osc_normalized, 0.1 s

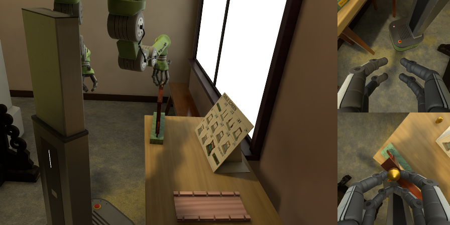R 581 53 271, -1 -1 -100, 1 -100 1, 19, tips 18 -17 146, 18 18 146, -18 4 145, -18 -5 145. L 352 464 157, -17 -49 -85, -94 34 -1, 24, tips 19 20 146, 18 -20 147, -18 -20 146, -18 20 147. Base. Camera -624 -1000 842, 71 56 -43, 65 -75 8

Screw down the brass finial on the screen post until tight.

[0.001, 0.013, 0.000, 0.007, 0.001, -0.155, 0.94, 0.000, 0.000, 0.000, 0.000, 0.000, 0.000, 0.000, 0.000, 0.000, 0.000, 0.000, 0.000, 0.000, 0.000, 0.000, 0.000, 0.000, 0.000, 0.62, 0.000, 0.000, 0.000, 0.000, 0.000, 0.000, 0.000, 0.000, 0.000, 0.000, 0.000, 0.000, 0.000, 0.000, 0.000]
